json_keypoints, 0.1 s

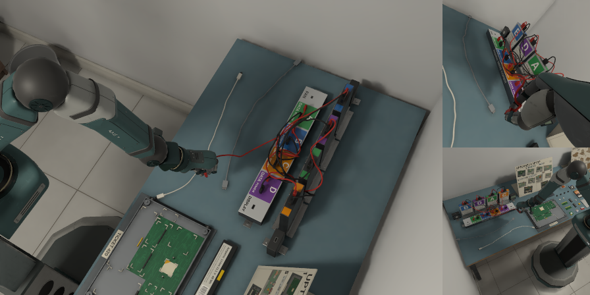R 385 -395 140, -1 0 -100, 63 -78 -1, 0, tips 16 37 124, 16 55 125, 6 45 63. Base. Camera -40 -799 1431, 35 28 -89, 50 -87 -7
{"arm": {"points": [386.9, -394.1, 259.8, 379.0, -386.9, 139.9, 391.6, -402.4, 139.8], "thumb": [15.6, 36.6, 124.1], "index": [16.4, 54.6, 125.3], "middle": [6.4, 44.9, 63.1]}, "base": [0.0, 0.0, 0.000]}

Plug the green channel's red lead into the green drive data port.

{"arm": {"points": [375.8, -394.4, 257.7, 368.0, -387.0, 137.8, 380.3, -402.7, 137.7], "thumb": [17.2, 47.2, 120.9], "index": [18.1, 43.7, 121.4], "middle": [6.4, 45.0, 63.1]}, "base": [-0.1, 0.0, 0.000]}
